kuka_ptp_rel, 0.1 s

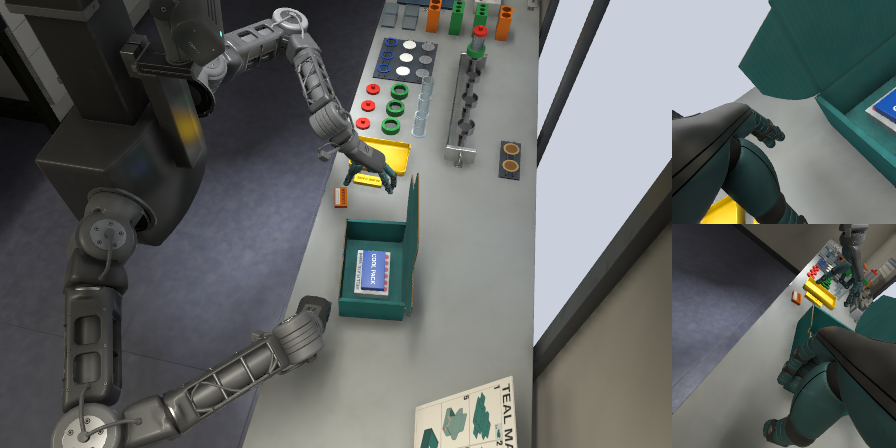R joints 55 72 -65 120 105 -63 -52, 399 -212 125, 0 -1 -100, -1 100 -1, 42, tips 15 19 124, 21 75 126, 4 76 125, -13 76 122. L joints 55 69 -72 134 37 -73 70, 453 223 115, 0 -1 -100, -100 -1 0, 96, tips 15 13 123, 23 -106 124, 6 -107 126, -9 -40 66. Torso joints 311. Base. Camera 576 -661 1178, -14 57 -81, 98 21 -2

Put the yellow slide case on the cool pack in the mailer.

R: GRIP(42.1)
L: PTP_REL {A1 -1.38, A2 5.10, A3 0.08, A4 -0.35, A5 1.44, A6 5.90, A7 -3.08}
